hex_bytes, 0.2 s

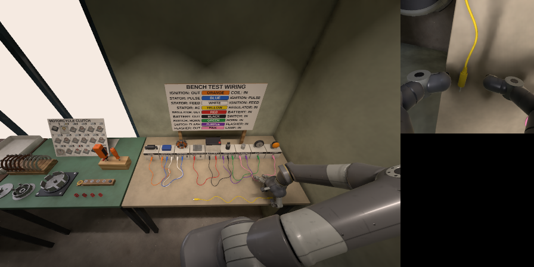R 418 870 378, -1 100 4, -19 -4 98, 40, tips 0 -33 158, 30 125 156, 0 31 160, -30 124 158. Base. Camera 906, 0 68 73, 100 0 0

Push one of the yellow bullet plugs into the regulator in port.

7F67EB8287FC7F9818BCD800800800800800800800800800800800800800800800
